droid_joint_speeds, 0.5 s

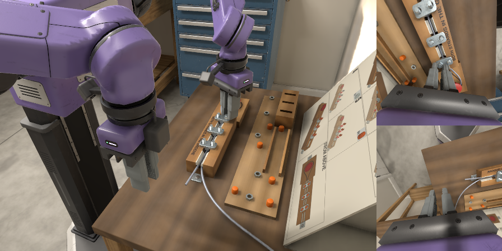R joints 160 53 25 121 -34 -87 68, 417 -277 143, 0 0 -100, 1 100 0, 18. L joints 136 9 40 106 -28 -59 134, 452 57 60, 0 0 -100, -87 49 0, 12. Torso joints 707. Base. Camera 623 -520 472, -36 71 -60, 91 42 -5

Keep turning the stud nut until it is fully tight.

[0.01, 0.00, 0.00, 0.00, 0.00, -0.01, 0.00, 0.81, -0.35, 0.26, 0.40, -0.07, -0.39, -0.40, -1.57, 1.00, -0.002, 0.000, 0.000, 0.000]
